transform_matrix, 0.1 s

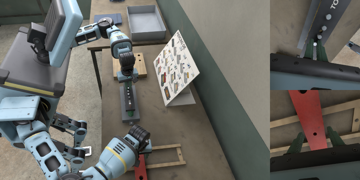R 496 -339 857, 0 0 -100, -100 0 0, 66. L 482 45 937, 0 -1 -100, -98 -18 0, 10. Base. Camera 446 -709 1757, 7 66 -75, 99 -11 -1
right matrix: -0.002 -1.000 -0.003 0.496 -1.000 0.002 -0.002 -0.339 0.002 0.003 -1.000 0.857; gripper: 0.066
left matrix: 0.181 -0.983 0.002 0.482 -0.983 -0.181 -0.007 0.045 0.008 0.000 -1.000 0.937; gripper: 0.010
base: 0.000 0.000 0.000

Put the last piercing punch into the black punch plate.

right matrix: -0.003 -1.000 -0.002 0.496 -1.000 0.003 -0.002 -0.339 0.002 0.002 -1.000 0.848
left matrix: 0.181 -0.983 0.001 0.482 -0.983 -0.181 -0.007 0.045 0.008 0.000 -1.000 0.937; gripper: 0.000
